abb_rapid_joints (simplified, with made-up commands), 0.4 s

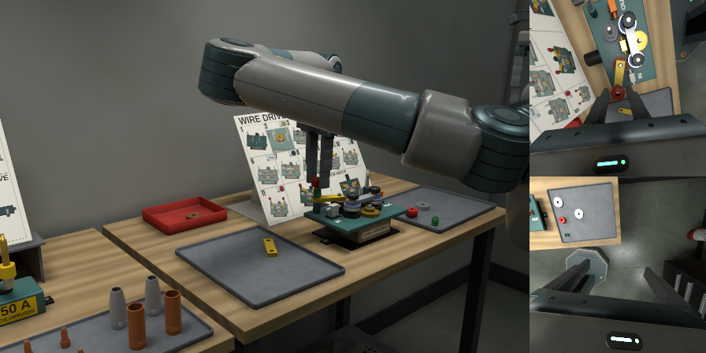R joints 124 63 -88 118 -60 110 -119, 433 -349 321, 0 0 -100, 0 -100 0, 128. L joints 109 46 -103 114 -78 86 158, 543 233 143, 0 0 -100, -100 -4 0, 41. Torso joints 629. Base. Camera -433 881 499, 85 -44 -29, -46 -89 1
T_ROB_R: MoveAbsJ [124.0,63.1,-87.9,118.4,-59.8,110.1,-119.0], v10, fine, tool0;
T_ROB_R: g_MoveTo 128.0;
T_ROB_L: MoveAbsJ [108.9,46.3,-102.7,114.1,-77.7,85.9,158.5], v10, fine, tool0;
T_ROB_L: g_MoveTo 41.1;
Set_torso [628.8];
Set_base [0.0,0.0,0.0];

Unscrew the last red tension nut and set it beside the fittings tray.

T_ROB_R: MoveAbsJ [124.0,63.2,-87.9,118.4,-59.8,110.1,-119.0], v10, fine, tool0;
T_ROB_L: MoveAbsJ [106.2,46.7,-99.1,114.1,-78.8,88.1,101.4], v40, fine, tool0;
Set_base [-0.1,0.0,0.0];
